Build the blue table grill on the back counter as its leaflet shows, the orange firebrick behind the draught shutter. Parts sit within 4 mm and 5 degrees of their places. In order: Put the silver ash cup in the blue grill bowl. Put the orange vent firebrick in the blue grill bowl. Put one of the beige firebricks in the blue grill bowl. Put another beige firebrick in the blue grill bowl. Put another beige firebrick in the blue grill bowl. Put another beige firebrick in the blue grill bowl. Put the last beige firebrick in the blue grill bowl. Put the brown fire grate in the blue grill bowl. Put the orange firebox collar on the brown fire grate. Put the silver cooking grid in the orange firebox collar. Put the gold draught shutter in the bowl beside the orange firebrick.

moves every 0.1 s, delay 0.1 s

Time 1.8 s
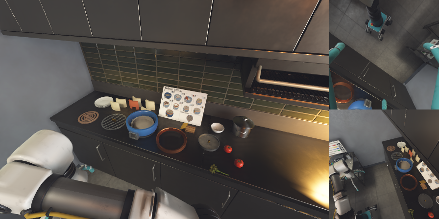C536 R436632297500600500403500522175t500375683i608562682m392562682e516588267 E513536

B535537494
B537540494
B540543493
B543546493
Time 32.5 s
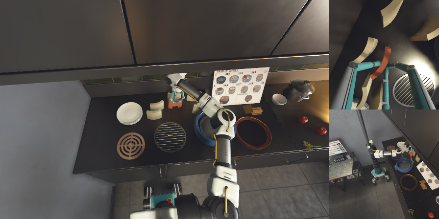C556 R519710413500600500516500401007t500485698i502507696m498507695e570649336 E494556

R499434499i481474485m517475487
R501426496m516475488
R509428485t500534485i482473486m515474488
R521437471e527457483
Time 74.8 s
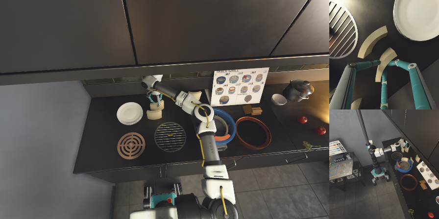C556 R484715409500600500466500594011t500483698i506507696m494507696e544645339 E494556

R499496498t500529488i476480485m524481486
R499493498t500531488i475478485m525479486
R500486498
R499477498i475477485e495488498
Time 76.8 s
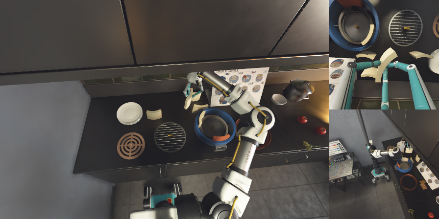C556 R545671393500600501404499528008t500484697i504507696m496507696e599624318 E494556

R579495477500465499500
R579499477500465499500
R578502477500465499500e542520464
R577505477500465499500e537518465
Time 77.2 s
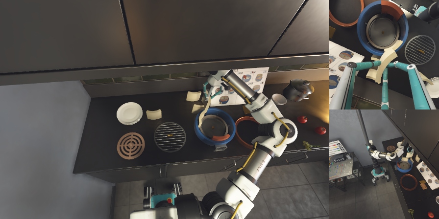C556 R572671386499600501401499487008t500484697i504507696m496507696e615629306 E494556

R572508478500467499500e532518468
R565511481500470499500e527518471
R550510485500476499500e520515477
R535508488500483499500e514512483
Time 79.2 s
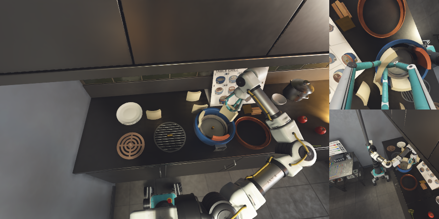C556 R604689378499600499419498442008t500484697i504507696m496507696e627641292 E494556

R499515499
hold
hold
hold
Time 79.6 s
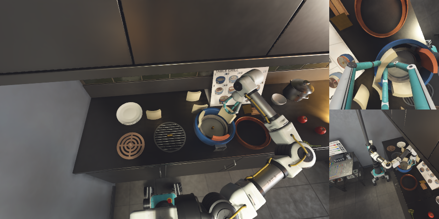C556 R604693378499600499419498441008t500484697i504507696m496507696e628642292 E494556

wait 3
R499498498501500499500
R498500497502499497500
R498502497502499496500
R499504497
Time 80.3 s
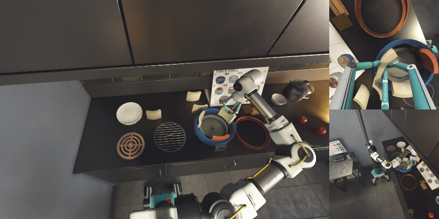C556 R604694378500600500419500441008t500485698i504507696m496507696e629643291 E494556

R499504498
R499505499
R499505499
R499505499
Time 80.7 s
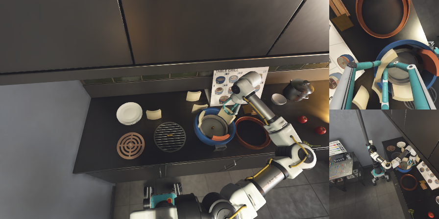C556 R604696378502600500419502441008t500485698i503507696m496507696e629643291 E494556

R499504499
R499504499
R499504498
R499504498
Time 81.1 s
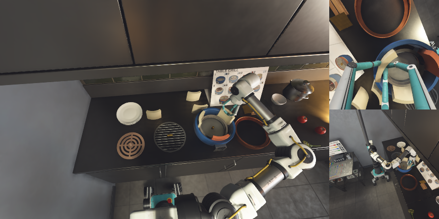C556 R604698378502600501419502441008t500485698i503507696m496507696e629644291 E494556

R499504498
R499504498e500499500
R498504498
R498504498
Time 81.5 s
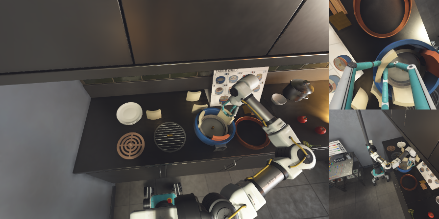C556 R604701377502600500419502441008t500485698i503507696m496507696e630644290 E494556

R498504498
R499504498
R499504499
R499504499
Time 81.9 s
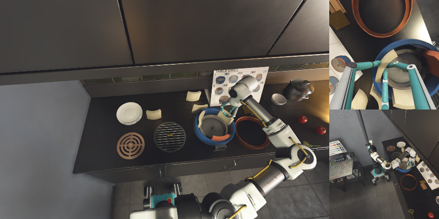C556 R604703377502600501419502441008t500485698i503507696m496507696e630645290 E494556

R499504499
R499504499
R499503498
hold
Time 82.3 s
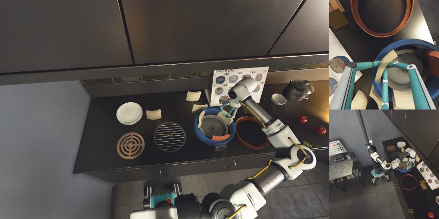C556 R604705378502600501419502441008t500485698i503507696m496507695e630645290 E494556

hold
R499498499
hold
hold
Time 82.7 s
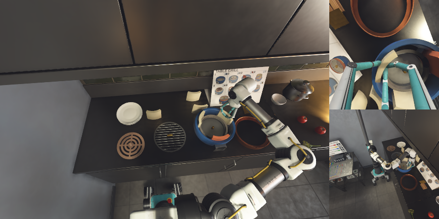C556 R604705378502600501419502441008t500485698i503507696m496507695e630645290 E494556

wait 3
Rt500521492i480485489m520485489
R499497498t500506498i494495497m506496497
R499496498t500499500i501500500m499500500
R499493498t500499500i501501500m499501500
R499483499t500499500i501501500m499501500
R496473501500499500500t500499500i501501500m499501500
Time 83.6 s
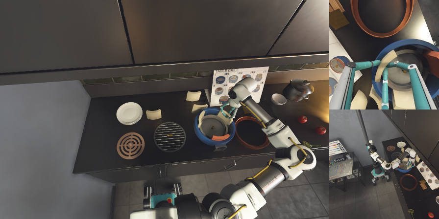C556 R604703377502600501419502441013t500482698i506509696m494509696e630645290 E494556

R486468512501494500500t500494500i509503501m491504501
R474469526501487500500t500487501i518507502m483507502
R461479540502480499500t500485501i520508502m481507502
R453489550503475499500t500491501m487505502e465489545
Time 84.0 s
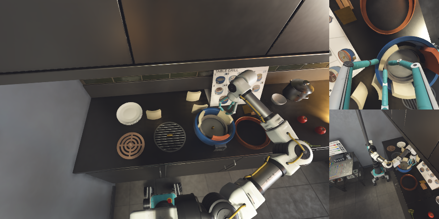C556 R597693385502600502427503431044t500468699i523515698m478515698e624641298 E494556

R449497554503473499500t500498500i507502501m493502501e460491546
R448500555504472499500e456493547
R447502555504472499500e452497546
R447505555504472498500e448498543
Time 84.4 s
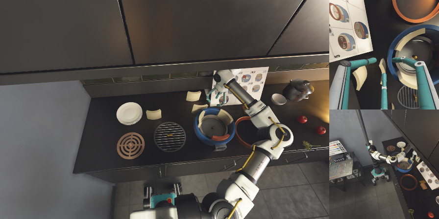C556 R581694404502600506453506412055t500466699i529517699m471517699e610638314 E494556

R448505556505473498500t500499500
R448505555505473498500
R452507551505474498500
R457510544504475497500
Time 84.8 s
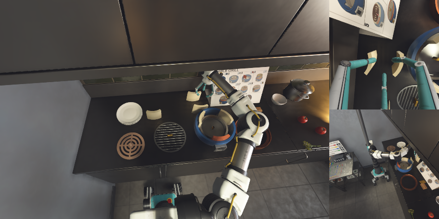C556 R564695423501600510483510402055t500465699i529517699m471517699e589638328 E494556

R470514531504480497500
R482517517503485498500
R493512506
R498506500502496500500
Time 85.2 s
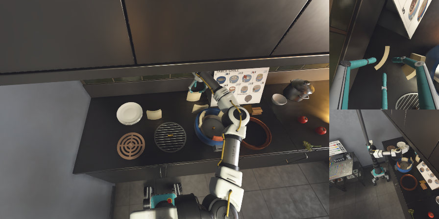C556 R557701431501599513503513401055t500465699i529517699m471517699e580641333 E494556

hold
hold
hold
hold
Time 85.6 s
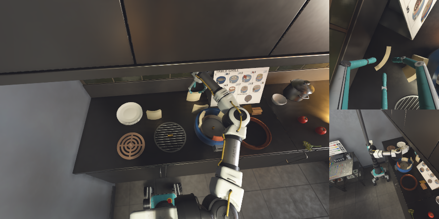C556 R556701431501599514504514401055t500465699i529517699m471517699e580641332 E494556

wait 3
R502507499t500504500i496498500m504498500
R504516499e500508502
R504523498t500504500i496498500e502510502
R502524498i497498500m502498500e502510501
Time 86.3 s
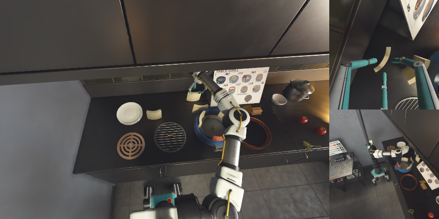C556 R557706432501599514504514401047t500469699i525515699m474515699e581643332 E494556

R500523498t500510498i487492497m513492497
R499520498t500501500i498499500m501499500
R499513498i504502501m497502501
hold
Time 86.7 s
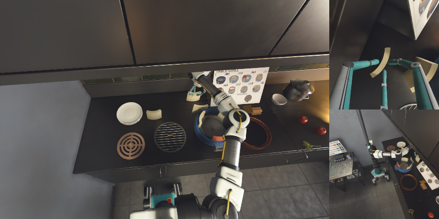C556 R558713432501599514504514401039t500472699i521512699m478513699e583646332 E494556

Rt500499501
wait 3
R499499498t500506500i495497500m504498500
Rt500511500i490494500m509495500
Rt500513500i489494500m510494500
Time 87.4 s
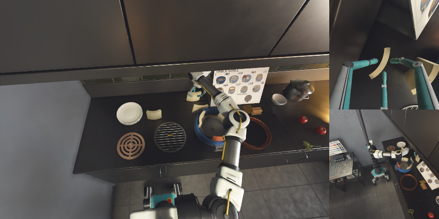C556 R558714432501599514504514401037t500475700i521512700m478513699e583646332 E494556

R499499499t500511500i490494500m510494500
Rt500504498i496498498m504498498
Rt500514493i482489491m516490492
Rt500526488i470481483m529482484
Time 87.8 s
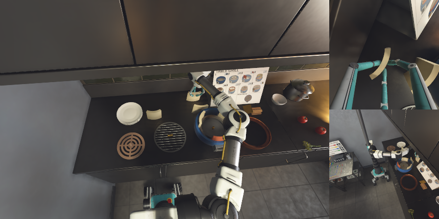C556 R558714432501599514504514401018t500483699i512508699m487508699e583646332 E494556

Rt500530487i467479481m533479482
R499496498t500532487i472478483m528479484
R499493498i472478483
R499485498
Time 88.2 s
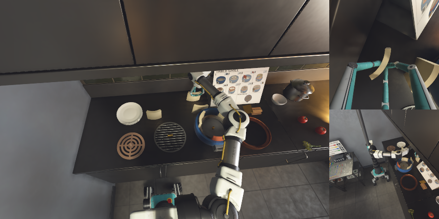C556 R558714432501599514504514401009t500485698i503508696m496508696e583646332 E494556

R499475498
R499460495500502500500m528479483
R499445492500505500500
R499432484499510501500
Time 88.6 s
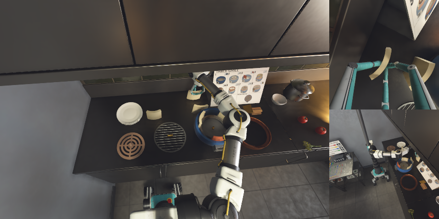C556 R558706431501599514503514401009t500486698i503508696m496508696e582642331 E494556

R499427474498516502500e502466494
R500433460497520502500e517467485
R500442446497523502500
R501455434496523502500
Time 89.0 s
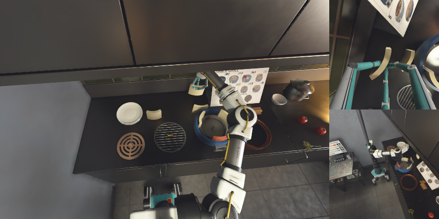C556 R558684422501599512484512402009t500486698i503508696m496508696e588631327 E494556

R502465427496523502500
R502476422496523502500e548495466
R502484419496523501500e547497463
R501491418496523501500e545499461
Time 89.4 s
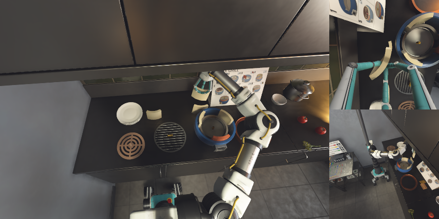C556 R559673398502600508458508410009t500486698i503508696m496508696e605628315 E494556

R500495417496522501500e541502462
R500498417496522501500e538504462
R500499419496522501500e535506462
R501503424496521501500e530507465
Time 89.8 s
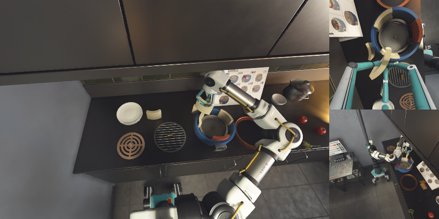C556 R559672371502600505436505423009t500486698i503508696m496508696e618629302 E494556

R501507431496519501500e527510467
R500509446496515500500e522510473
R499509460497511500500e515507480
R498505477498507500500
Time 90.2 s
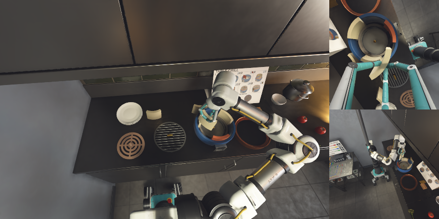C556 R560674350502600501422503438009t500486698i503508696m496508696e625631293 E494556

R498502488
hold
hold
hold
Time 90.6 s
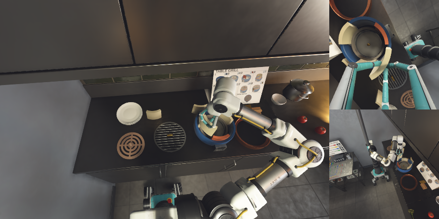C556 R560676346502600500419502442009t500486698i503508696m496508696e626631292 E494556

hold
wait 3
R499507498502498498500
R500516498503497496500
R500529498503497496500
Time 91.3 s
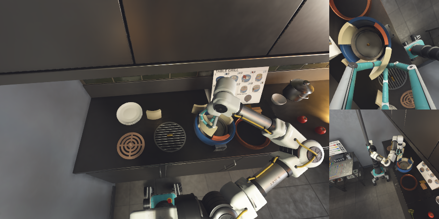C556 R560677346503600501420503441009t500486698i503508696m496508696e626632292 E494556

R499536498502498498500
R498535498
R499529498
R499518498
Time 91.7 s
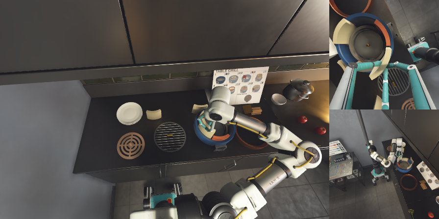C556 R560689346506600503421506439009t500486698i503508696m496508696e628637291 E494556

hold
hold
hold
hold
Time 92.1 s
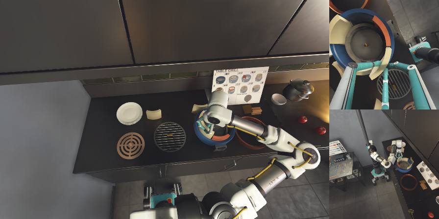C556 R560693346506600503421506439009t500486698i503508696m496508696e628638291 E494556

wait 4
R499499499
R499501499
R499504499
R499505499
R499505499501501500500
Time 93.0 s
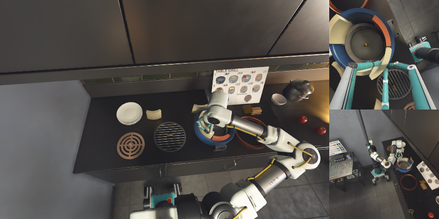C556 R560694346506600503421506439009t500486698i503508696m496508696e629639291 E494556

R499505499
R499505498
R498505498
R498505499
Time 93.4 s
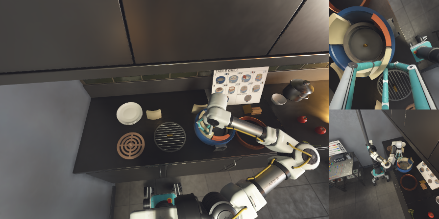C556 R560697346505600503420506440009t500486698i503508696m496508696e629640290 E494556

R499505499
R500505499
R500505499
R499505499
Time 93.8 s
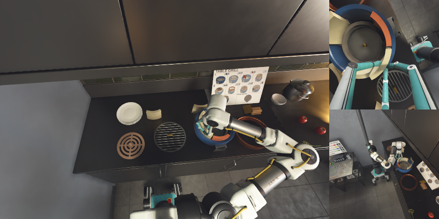C556 R560699346505600504420506440009t500486698i503508696m496508696e629641290 E494556

R499505499
R499505499
R499504499e501499497
R499504499
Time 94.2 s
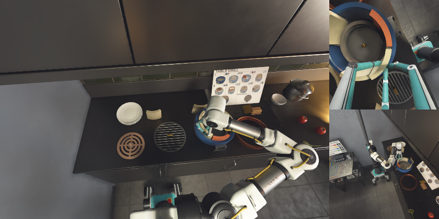C556 R561702346505600504420506440009t500486698i503508696m496508696e630642290 E494556

R499504499
R499505498
R499506498
R499504499
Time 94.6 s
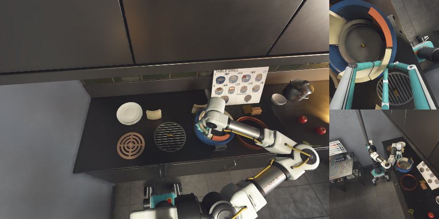C556 R561704346505600504421506440009t500486698i503508696m496508696e630642290 E494556

hold
R499498499
hold
hold
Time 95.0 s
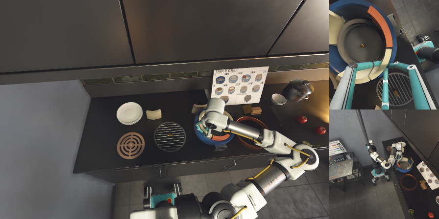C556 R561705346505600504420507440009t500486698i503508696m496508696e630642290 E494556

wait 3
Rt500520492i482485490m519486490
Rt500505498i495496498m505496498
R499496499t500499500i501500500m499500500
R499493499t500499500i501501500m499501500
R498482499t500499500i501501500m499501500
R495471501500499500500t500498500i501500500m499501500
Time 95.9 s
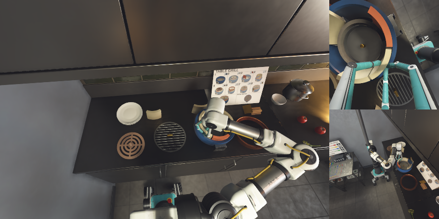C556 R561704346505600504420506440014t500483698i505510696m493510696e630641290 E494556

R479468508499493500500t500493500i510503501m491503501
R460472518498487500500t500487501i519506502m483506502
R442482527498481500500t500485501i520507502m481506502e461478548
R431491532498478500500t500491501
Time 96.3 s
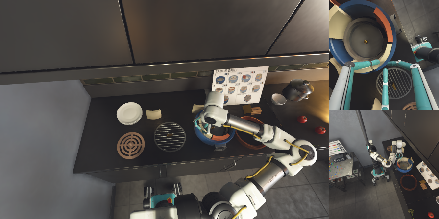C556 R553694351505600503426506433038t500472699i520514698m480514698e621635301 E494556

R427498533498476500500i506502501m494502501
R425502534499476501500i503500501m497501501
R426503535499475501500e442497547
R426504535499475502500e439499543
